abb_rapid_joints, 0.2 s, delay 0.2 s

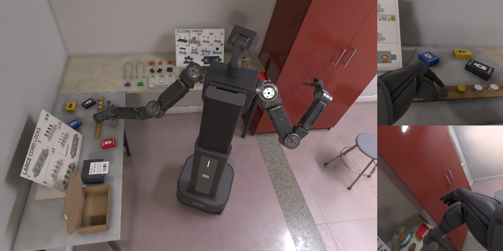R joints -29 34 72 128 90 -64 55, 345 -459 367, 66 67 -32, 71 -70 1, 81, tips 13 -10 103, 18 89 104, 3 90 105, -11 90 102, -24 88 86. L joints -50 27 77 51 68 -23 45, -127 800 36, 53 40 -75, 65 -76 5, 0, tips 13 -30 104, 13 -48 105, 5 -37 62, -8 -33 55, -18 -33 50. Torso joints 794. Base. Camera -1031 -50 1309, 63 15 -77, 30 -95 6
T_ROB_R: MoveAbsJ [-29.4,34.2,71.7,127.7,90.5,-63.9,54.6], vmax, fine, tool0;
T_ROB_R: g_MoveTo 80.6;
T_ROB_R: Set_thumb [12.5,-10.4,103.3];
T_ROB_R: Set_index [17.8,89.0,104.3];
T_ROB_R: Set_middle [3.3,89.6,105.3];
T_ROB_R: Set_ring [-10.6,89.9,102.2];
T_ROB_R: Set_little [-23.6,87.8,85.8];
T_ROB_L: MoveAbsJ [-49.9,26.9,76.6,51.3,68.0,-23.1,45.5], vmax, fine, tool0;
T_ROB_L: g_MoveTo 0.0;
T_ROB_L: Set_thumb [12.5,-30.4,104.3];
T_ROB_L: Set_index [13.4,-47.9,105.4];
T_ROB_L: Set_middle [5.1,-36.5,62.5];
T_ROB_L: Set_ring [-8.4,-33.5,55.4];
T_ROB_L: Set_little [-17.6,-32.6,49.7];
Set_torso [794.2];
Set_base [0.0,0.0,0.0];

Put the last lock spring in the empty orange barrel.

T_ROB_L: MoveAbsJ [-52.7,7.0,79.8,82.7,46.7,-28.6,65.3], vmax, fine, tool0;
T_ROB_L: Set_thumb [13.5,-33.6,103.1];
T_ROB_L: Set_index [14.3,-43.9,103.4];
T_ROB_L: Set_middle [4.7,-36.7,61.7];
T_ROB_L: Set_ring [-8.5,-33.5,55.4];
T_ROB_L: Set_little [-18.1,-32.5,49.5];
